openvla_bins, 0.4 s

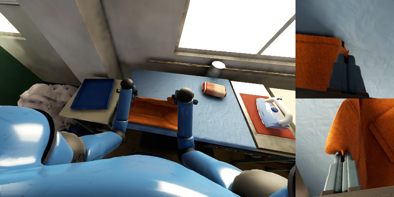R 205 8 711, 8 11 99, -15 98 -10, 4. L -113 -16 814, 6 31 95, 16 -94 30, 5. Base. Head 10 55. Camera 1552, 0 -57 -82

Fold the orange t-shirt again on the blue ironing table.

122 163 118 142 129 127 15 125 142 123 145 129 127 18 128 128 128 128 128
